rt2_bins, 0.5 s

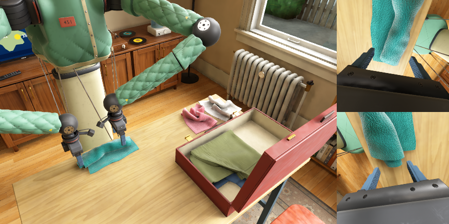R 466 -217 60, 0 0 -100, 100 0 0, 72. L 460 -6 76, 0 0 -100, -100 2 0, 94. Base. Camera 1314 -294 939, -64 44 -63, 56 83 1

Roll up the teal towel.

0 129 123 100 128 128 128 88 128 128 128 128 128 128 38 128 128 128
